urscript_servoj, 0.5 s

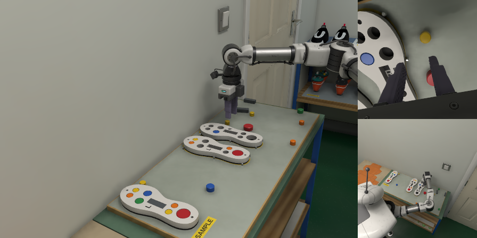R joints 36 96 -88 92 -83 92 -146, 778 94 83, 0 0 -100, 38 -93 0, 35. Torso joints 571. Base. Camera -97 833 623, 78 -45 -44, -53 -85 -5
servoj([0.6346, 1.6806, -1.5391, 1.6083, -1.4567, 1.6025, -2.5537])
rq_move(174)
set_torso([0.571])
set_base([0.000, 0.000, 0.0000])

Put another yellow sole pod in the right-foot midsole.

servoj([0.8085, 1.6618, -1.5303, 1.5342, -1.4765, 1.6171, -2.7324])
set_torso([0.570])
